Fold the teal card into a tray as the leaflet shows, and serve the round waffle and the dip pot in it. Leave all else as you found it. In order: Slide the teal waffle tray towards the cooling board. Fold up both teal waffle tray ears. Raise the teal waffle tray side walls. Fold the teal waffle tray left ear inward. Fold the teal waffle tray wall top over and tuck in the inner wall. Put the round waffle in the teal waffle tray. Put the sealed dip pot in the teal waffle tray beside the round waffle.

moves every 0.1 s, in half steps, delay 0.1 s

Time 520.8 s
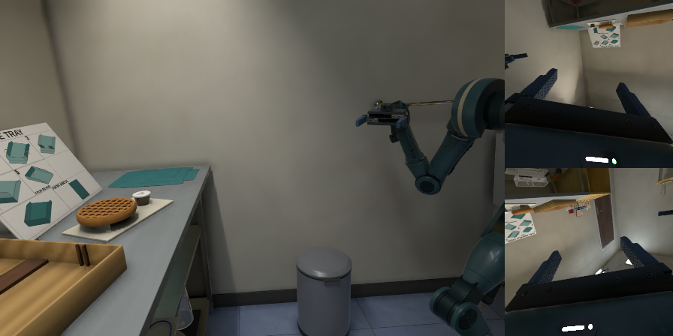C515 R593533485439509421579501439110e661595522 L619529375412506547454471416110e696595351

hold
R500494500 L500494500
R500480500e498482501 L500480500e499482498
R500464500e500464500 L500466500e500464500
R500456500e499456502 L500454500e498456499
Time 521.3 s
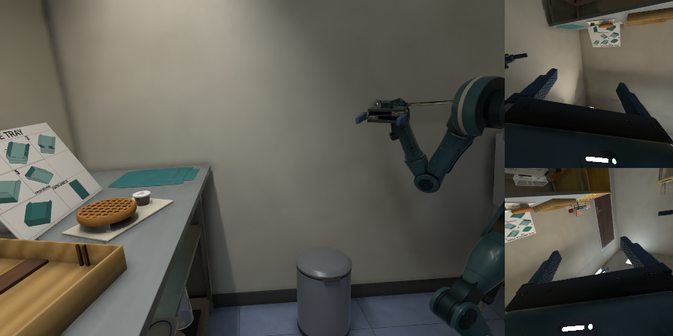C515 R593528485439509421579501439110e660591523 L619525375412506547454471416110e696591351

R500454500e495456505 L500452500e493456496
R500456500e497458503 L500456500e497458497
R500466500e505464495 L500468500e507464504
R500482500e511476488 L500482500e513478511
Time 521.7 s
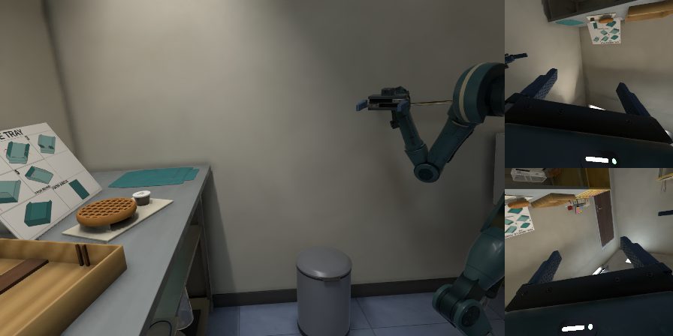C515 R593519485439509421579501439110e660582523 L619515375412506547454471416110e695582350

L500496500
hold
hold
hold
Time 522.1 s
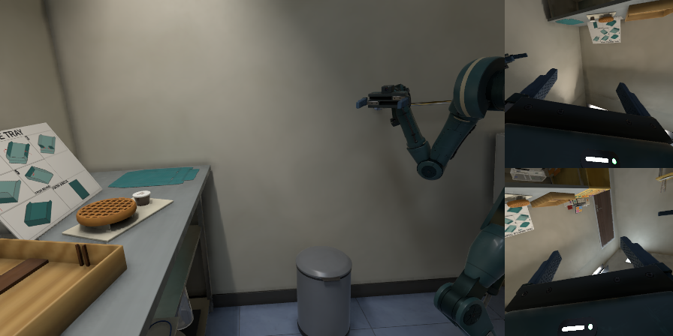C515 R593518485439509421579501439110e661581522 L619515375412506547454471416110e697581351

hold
Re513494515
Re528486534
Re537480541
R501500502e539476543
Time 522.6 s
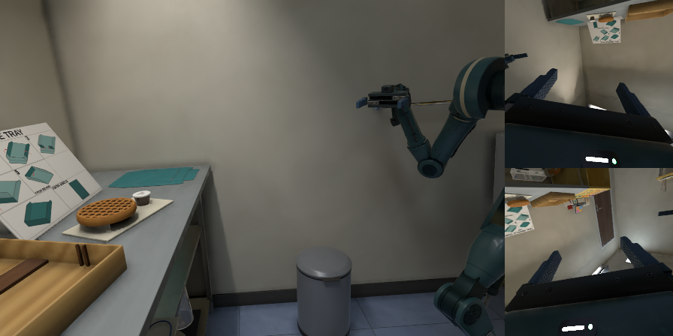C515 R593518485439509421579501439110e664579526 L619515375412506547454471416110e696581351

R501500502500500500480e539474541 L500500500500500500460
R491498496494496500500e526476532 L495504504507504504460
R476496490481488499500e500490515 L488512508517512510460
R463494486468482497500e472506489 L478522510530520512460
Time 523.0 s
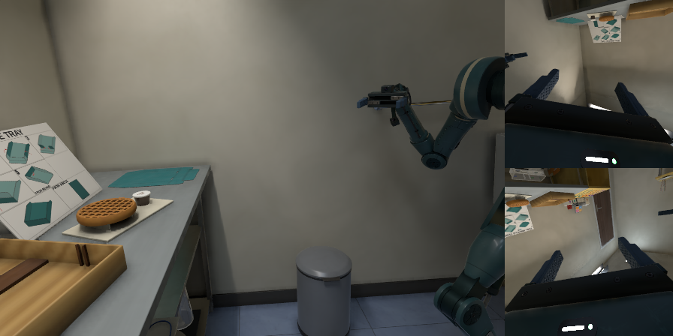C515 R592518484440507420580500440098e671574534 L619515376412504548453472416101e697582353

R451492481459476493500 L472526512539524514460
R446492478454474492500 L470526513546526514460
R446494478451476489500 L468526513549526511460
R446494480451478487500 L468526513548524507466e488508568
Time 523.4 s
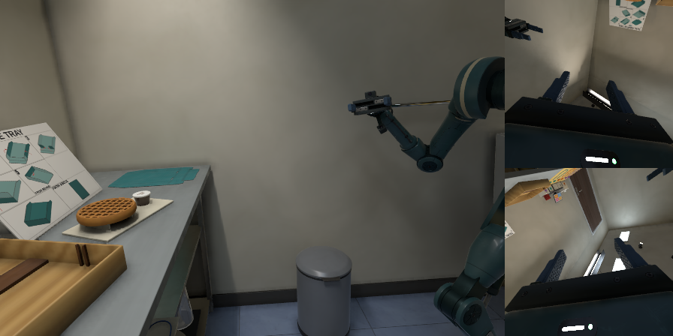C515 R582517481454485412588481457090e662577529 L613520378423480560440490420065e701587367

R446496480451480487500 L468524513547524503500e485504556
R447498482449482483500 L468522511548524499500e492500531
R448500484449486481500 L467520509546520495500e495500518
R448502484448488479500 L467520509545520491500e498500509
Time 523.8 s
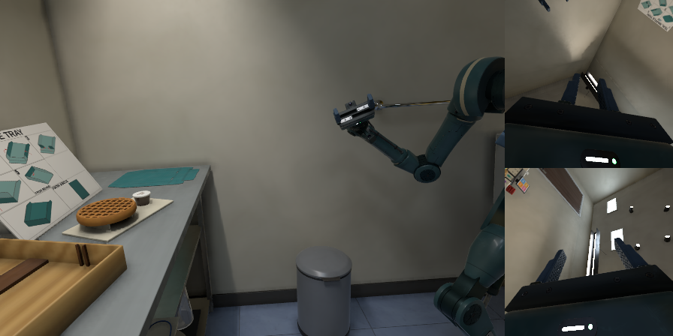C515 R570516477464456418590459483090e652582516 L606526381435455562426516434031e699588378

R448504484452488476500 L465520510544520487500e499500496
R449504483451490474500 L465520510543518484500e498500499
R450506485452492472500 L465518510542518480500e498500501
R451510487454492471500 L465516508541518478500e497498503
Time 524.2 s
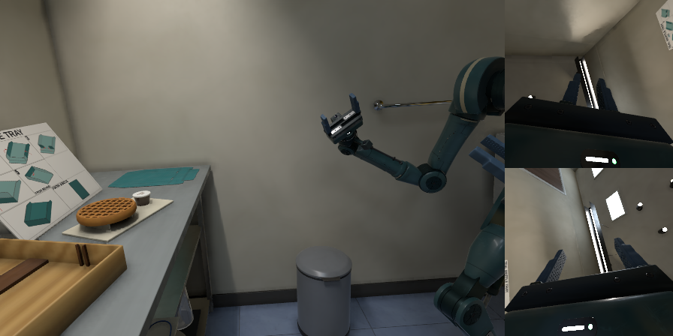C515 R557518473460431439580441513090e647586495 L597531383438440551421546459031e698588379

R451512487454494470500 L463518509541516476500e497498505
R452514485455496467500 L463518510540514472500e500500494
R452516485457496465500 L463516510539514470500e500500492
R452518485458496462500 L461516509539514468500
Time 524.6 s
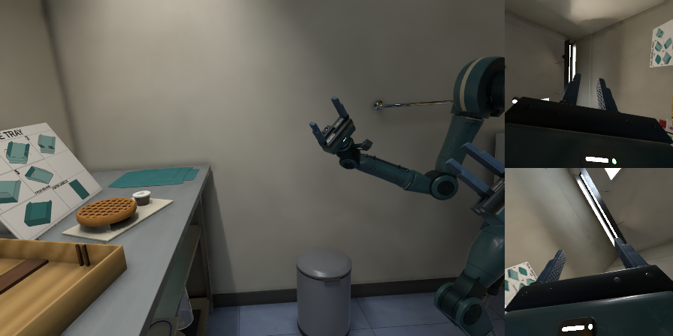C515 R546521470444425463564433539090e647586480 L589535385432439540430570487031e697588379

R454520484460496462500 L460518512538514464500
R456522484462498461500 L462518513537514462500
R455524480463498459500 L462516513537512462500
R457524481467498457500 L462516513533510462500
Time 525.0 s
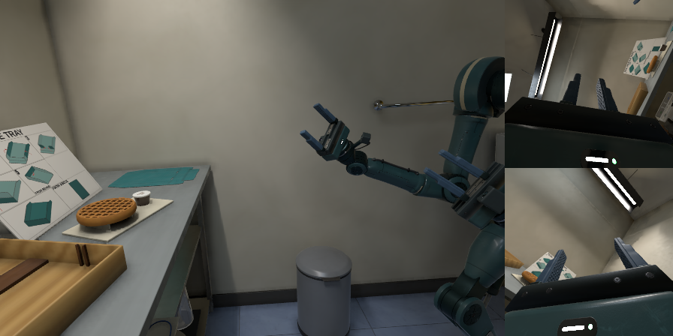C515 R536526467427434482545433559090e648585472 L581538387422447532448584514031e697587377

R462524482470498461500 L466516514531510462500
R466524483476498465500 L470514513528508467500
R470522484479498469500 L474512510523506471500
R470522484480498468500 L472512512522506469500
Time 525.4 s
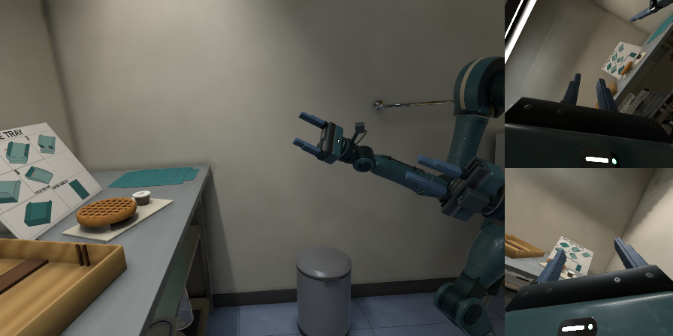C515 R528531463411456494526439575090e646584469 L574541390411463527474589538031e693584362

R467526478479498462500 L466514514527506463500
R463532473477496457500 L463518515529506456500
R464534469478496452500e451482512 L461522517528504452500
R464536469480496452500 L462522519527502451500
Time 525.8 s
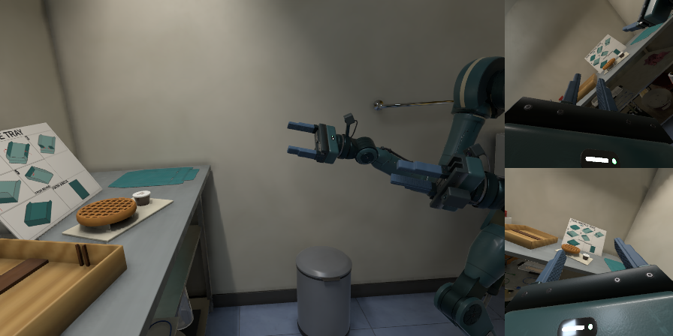C515 R520538457401486499506450586090e637580472 L565545394404487525504581559031e679567341

R466536468480494454500 L460520520527502451500
R467536464484492452500 L460520520526500451500
R469536463486492452500 L461520524525496449500
R468536461489492453500 L462520526523492448500
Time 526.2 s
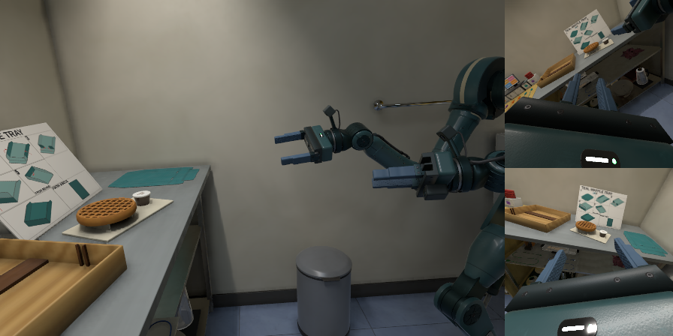C515 R512546450403522495487464592090e626573468 L556550398405518525531560574031e664552339

R470534461493490454500 L461520524521490448500
R473532458495488454500 L463520523521488448500
R476532459496488455500 L465520524519484449500
R476530459499486459500 L465520524515480450500
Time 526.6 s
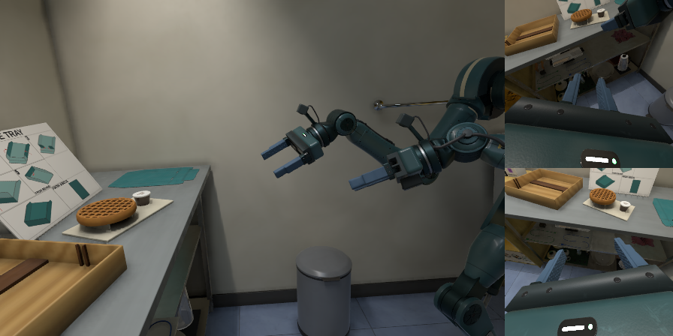C515 R506553442414550487472476593090e617563464 L549554402414546523542536584031e654543345

R476528459501484460500 L465518523511478451500
R485520471502488470500 L476514517506484463500
R497508488501494487500 L492506509
L500500500501498498500
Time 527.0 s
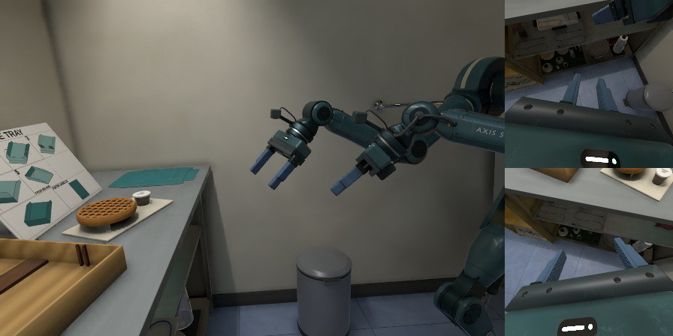C515 R502559435434572479458487590090e606547461 L542558408432571517538514592031e643533361

hold
hold
B502500499
B506500496
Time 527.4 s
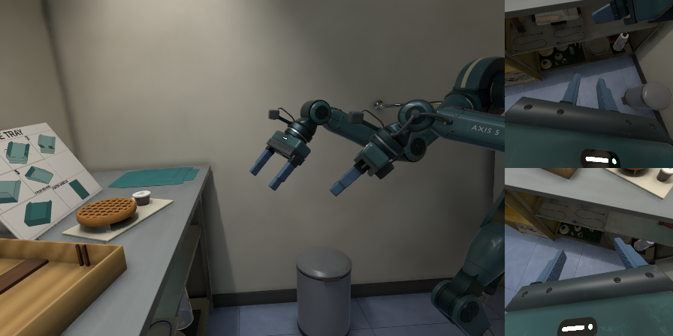C515 R502559434435573478457488589090e606547461 L542558408433572517537513592031e643533361

B513499493
R498502499 B520499489
B526498485
B531498482
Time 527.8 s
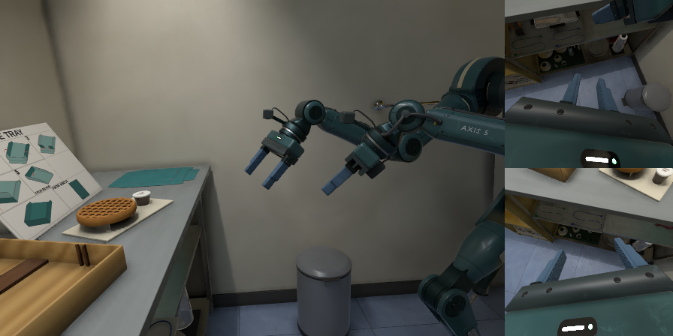C515 R496559437434572480459488591090e599547462 L535558410433572519540513591031e632533361

B537498479
B542497476
B548496473
B552496470
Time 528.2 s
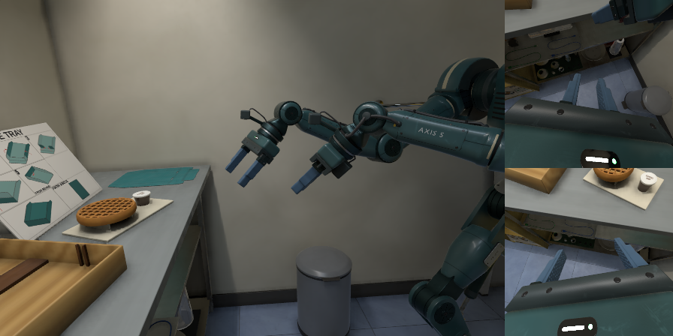C515 R480559446433572485466488593090e583547464 L517558416435572523546513588031e609533361

B555496468
B560496466
B563495464
B565494462
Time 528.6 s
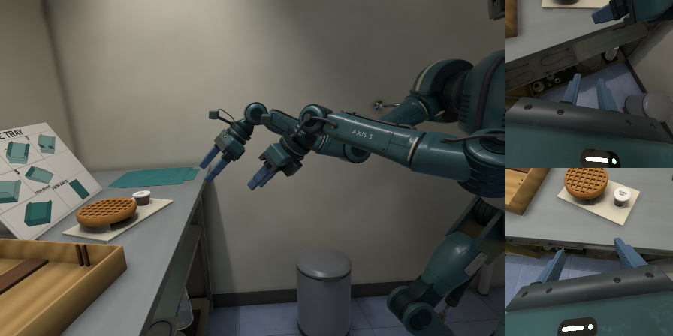C515 R457559461432572491475488596090e561547468 L491558427437572530554513583031e576533363

B567494461
B570494460
B571494460
B571494459
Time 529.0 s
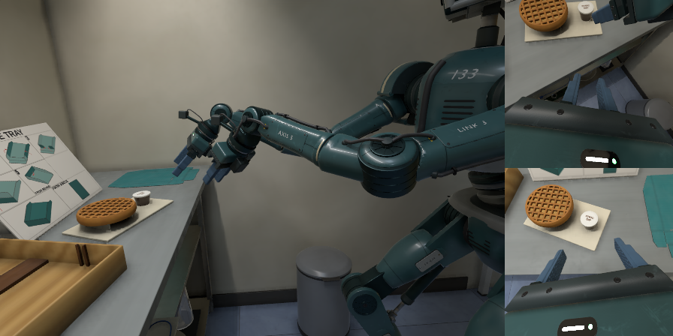C515 R432559483431572500487488598090e536547477 L462558445442572537564513576031e538533371

B571494459
B570494460
B568495461
B566495461
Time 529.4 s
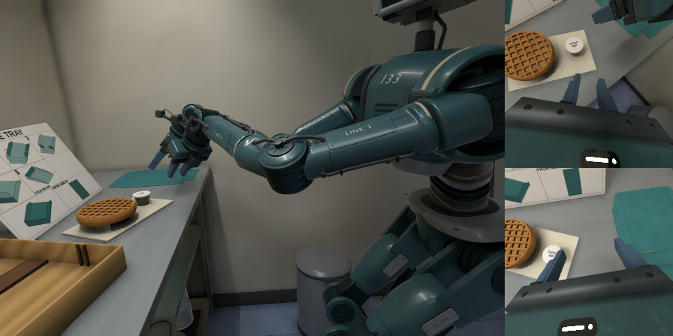C515 R409559508432573509500488599090e512547489 L433558467447572544573513567031e500533383

B565495462
B563495464
B559495467
B555496469
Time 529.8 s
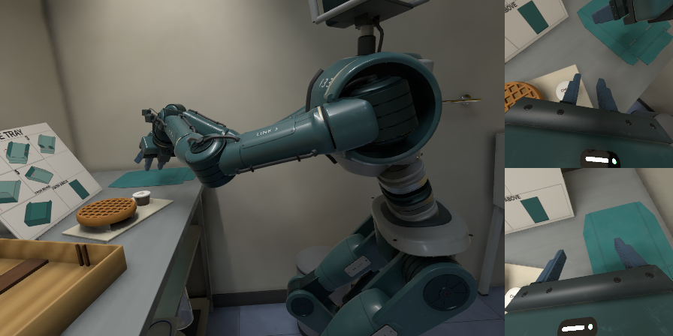C515 R391559533433573516511488599090e492547502 L411558489452572550580513558031e468533398

B551496470
B547496473
B542497476
B536498479
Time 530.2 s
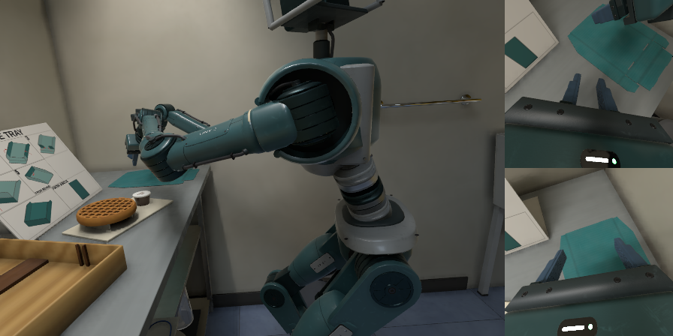C515 R380559553435573522520488597090e477547513 L395558508457572554585513551031e445533412

B530498483
B524499486
B518499490
B512499493
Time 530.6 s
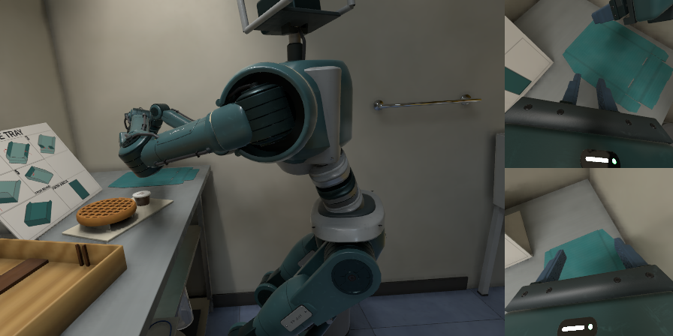C515 R374559566436573526525488596090e470547520 L387558520460572556588513546031e434533420

hold
hold
hold
hold
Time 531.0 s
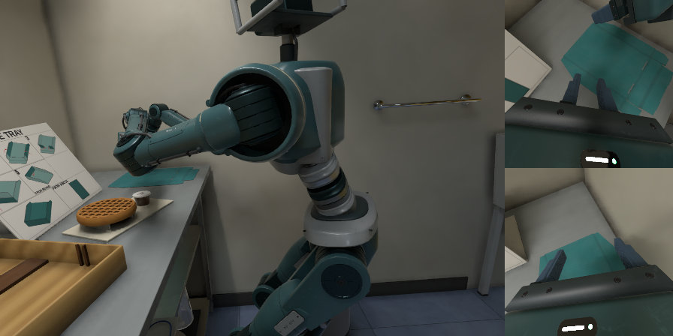C515 R373559568436572526526488596090e470547520 L386558521460572557588513546031e432533421

hold
R500500500 E504504
E524521
E554548
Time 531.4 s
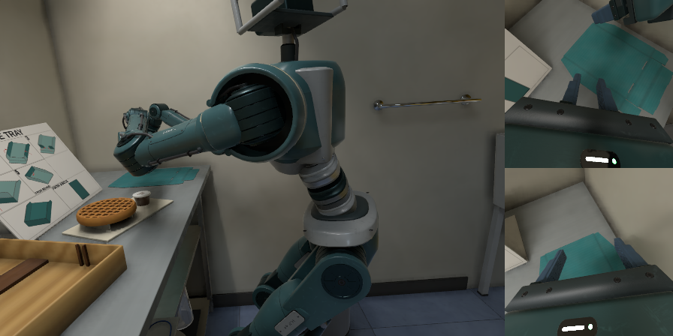C515 R373559568436572526526488596090e470547520 L386558521460572557588513546031e432533421

E583574
E598587
E591580
E564557
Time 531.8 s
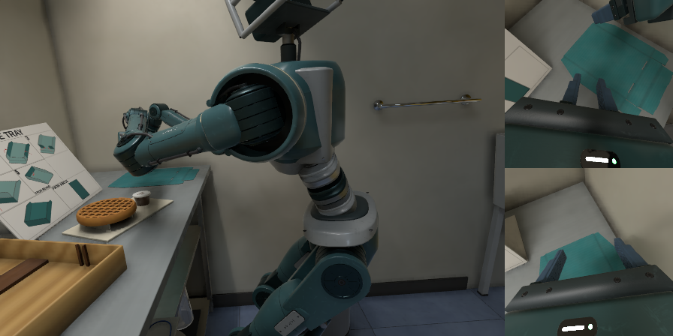C515 R373559568436572526526488596090e470547520 L386558521460572557588513546031e432533421

hold
hold
hold
hold
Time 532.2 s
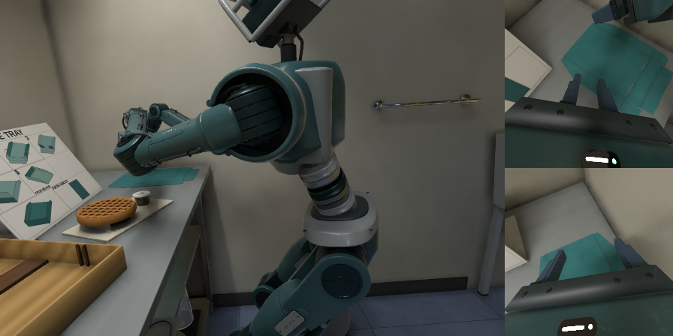C515 R373559568436572526526488596090e470547520 L386558521460572557588513546031e432533421

hold
hold
R502512504496496500500 L517514512497490495500
R504526504491492500500 L536530522497480490500
R509538509486494503500 L553542534502470486500
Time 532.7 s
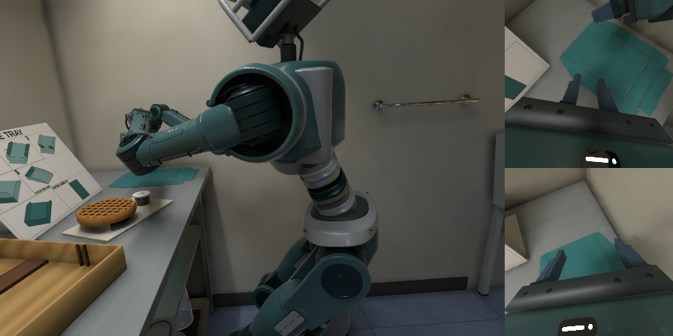C515 R373561568436573523524490597090e470547521 L389560523459574554586511550031e433533422

R509544509481496503500 L562546538505464484500
R508544512483500502500 L564546542511464486500
R506538513487506502500 L553540538517468489500
R503524505491506500500 L531526522513478494500
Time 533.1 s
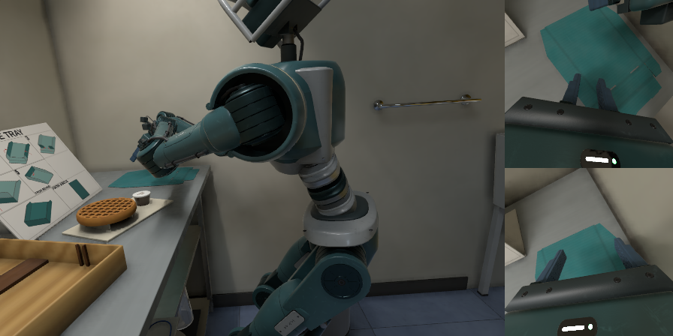C515 R375571570434574513523504597090e472550523 L403571532453575547569497573031e442539433

R501508502 L513510507
L503502501
hold
hold
R501504502 L500504500
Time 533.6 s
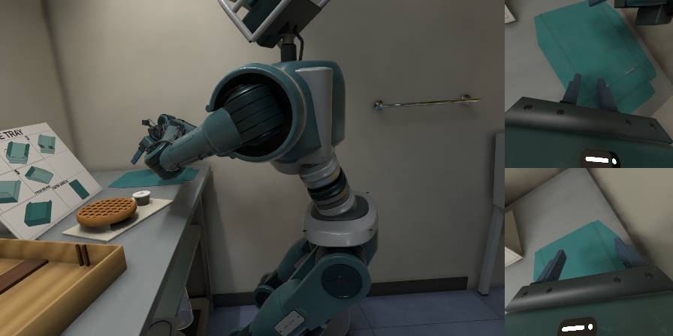C515 R376572571434574513524505597090e472550523 L404572533452574547566495575031e444540435

R506526508498498501500 L498526496
R513544513 L497550495500498500500
R511540513498500501500 L496554497
R504522504 L499540498
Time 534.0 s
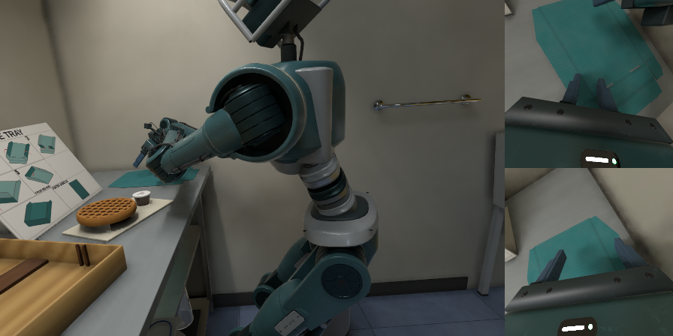C515 R377577572434574511523506597090e474552524 L404578533452574546565495576031e445543434

R503506501 L501522497
L500508500
R500500500
R498504501 L500508500
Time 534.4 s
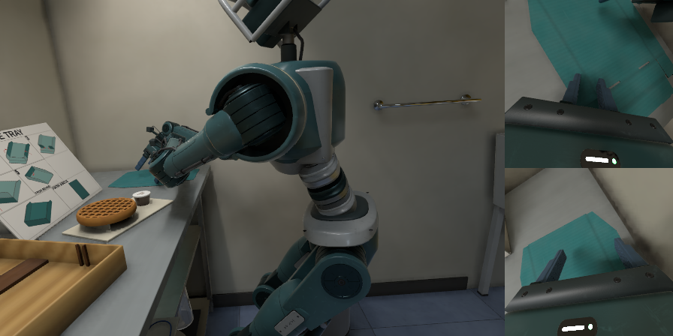C515 R378580573433574511524507597090e475553524 L404583533451574547565495576031e446545434

hold
hold
R500502500
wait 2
R500502500
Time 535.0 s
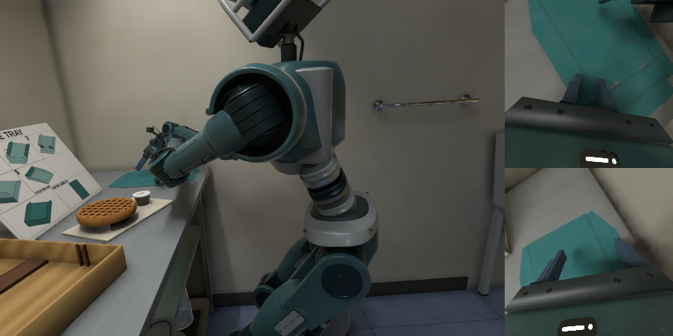C515 R378580573433574511524507597090e475553524 L404583533451574546565495576031e446545434

R500504500
R498506501
hold
hold
R500502500
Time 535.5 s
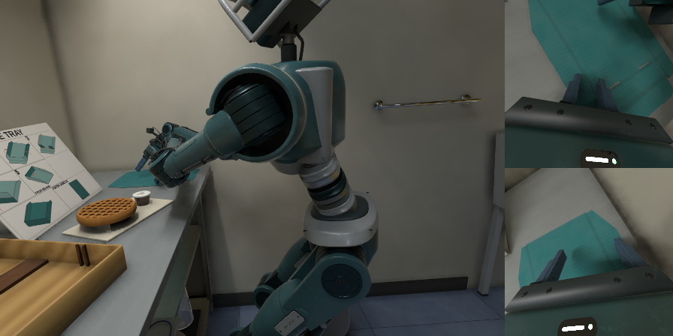C515 R378581573433574511524507597090e475553524 L404583533451574546565496576031e446545434

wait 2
R500510500499500498500
R500518500
R500518500
R500514500
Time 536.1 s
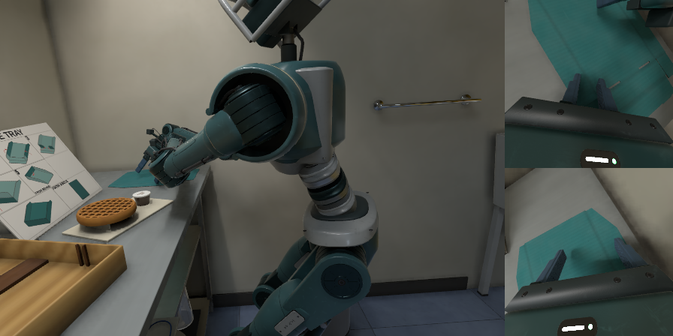C515 R378583573434574511524507597090e475553524 L404583533451574546565496576031e446545434

R498508501
hold
hold
hold
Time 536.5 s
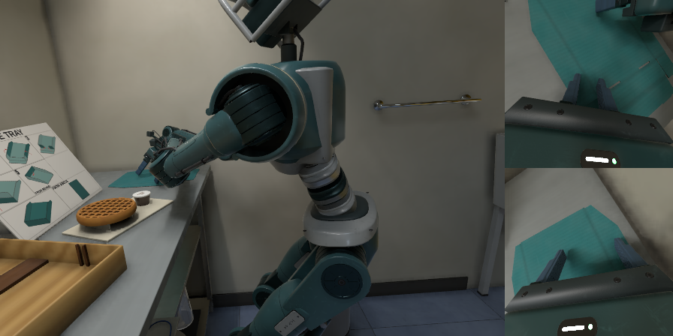C515 R378585573434574511524507597090e475554524 L404583533451574546565496576031e446545434

R500502500
R500506500
hold
R498508501
hold
R500508500497500499500
L500510500
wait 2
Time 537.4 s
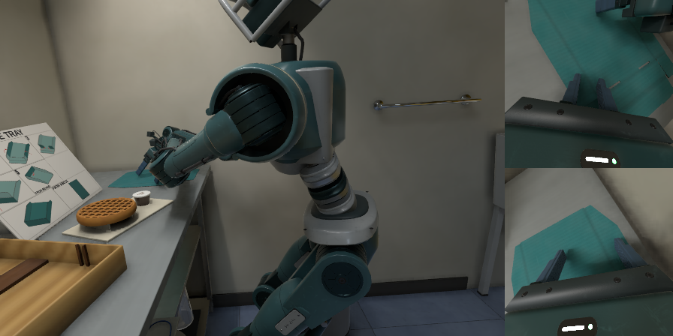C515 R378585573434574511524507597090e475554524 L404583533451574547565495576031e446545434

L500508500 B495500500
B483500500
B467501500
R505508497 B457501500
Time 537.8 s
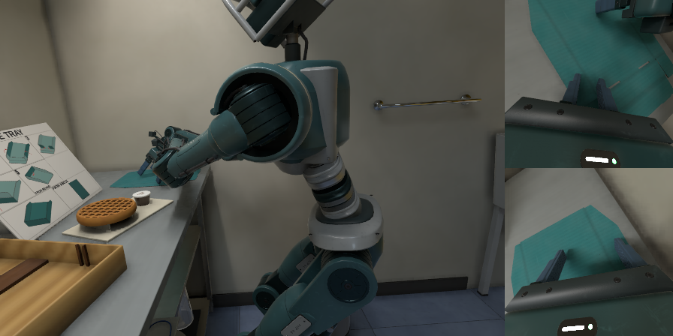C515 R384585571434574511524506597090e482554522 L410583531451573547565496576031e453545432

B458501500
B468500500
B484500500
hold
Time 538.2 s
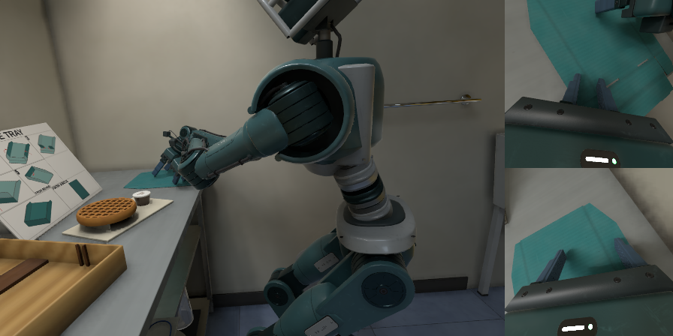C515 R399585566434574511524507597090e496554517 L425583526451573547565496576031e467545427

hold
hold
hold
hold
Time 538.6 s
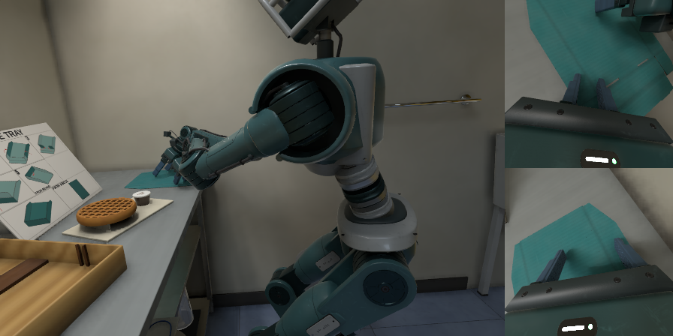C515 R398585566434574511524507597090e495554517 L424583526451574547565495576030e466545427

R498502501500500500500 L498502501500500500500
R503504496500502500500 L502504495500502500500
R511506490 L504506487500504500500
R521506483497506499500 L510508475499506498500
R529506477497510499500 L514508466499508498500
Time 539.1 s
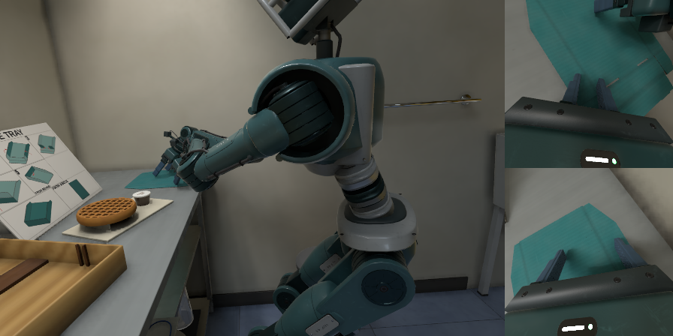C515 R399585565434574512525506597090e496556516 L425583525451573548567496575030e465546425

R534508470497510499500 L519510457499510498500
R540508464497512499500 L523510453499512498500
R542510463497514499500 L522510451496512497500
R542510463497514499500 L521510449496512497500
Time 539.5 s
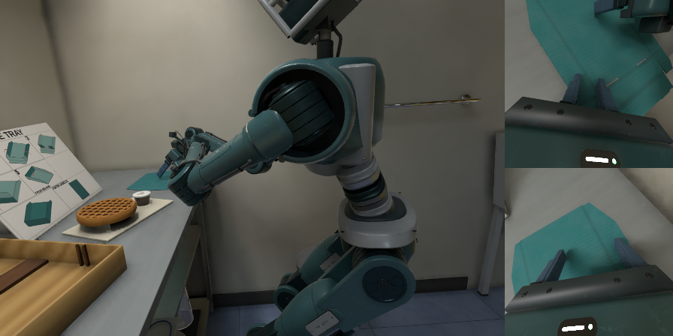C515 R406585559435574518533506594090e501565509 L429583517455573552572495569030e461551414

R544510462496512497500 L521510449498512496500
R544508462496512497500 L524510450498512496500
R545510464496514497500 L522510451496510497500
R545508464495514498500 L524510450496512497500
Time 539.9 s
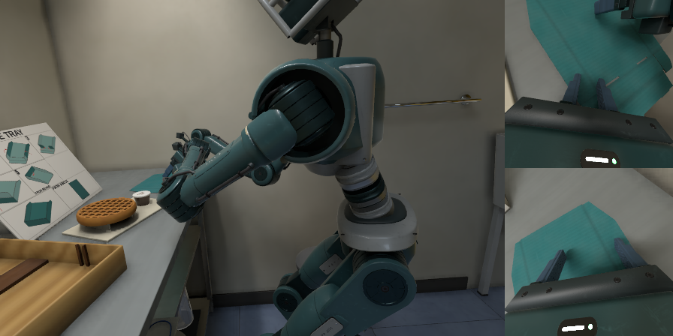C515 R416585550437573525543506590090e509574497 L435583505461573557579495561030e458556399

R544508462495514498500 L525510452496512497500
R546510461496514497500 L523510453496512497500
R546510461496514497500 L523510453496512497500
R546508461495514498500 L525510452498512496500
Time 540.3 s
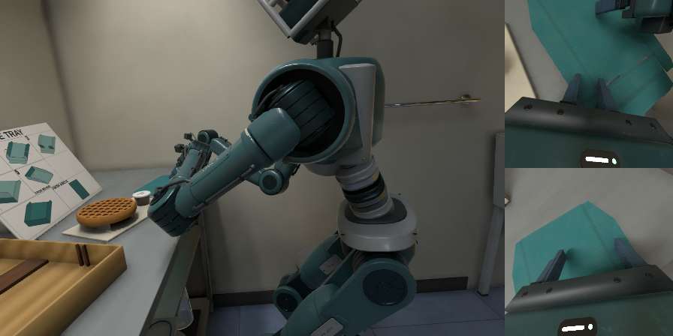C515 R425585543439573530550506586090e514578489 L439583496466573559584496554030e457557390

R538508470496512500500 L520510459498510496500
R499506498499500498500 L499500503500500500500
hold
R501502497
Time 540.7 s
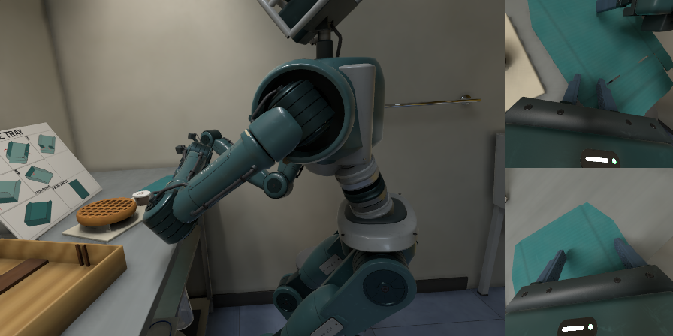C515 R428584540441573533554505584090e516579486 L441583492467572561586496551031e457557385

hold
hold
hold
Re508506516
Re515510535
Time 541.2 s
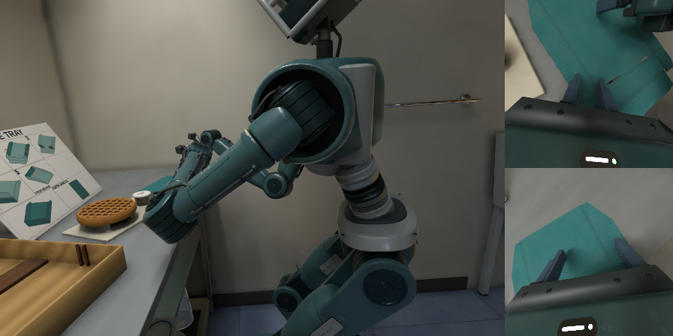C515 R428584540441573533554505584090e516579486 L441583492468572561586496551031e457557386

Re514510538
R499500498
R499500498
hold
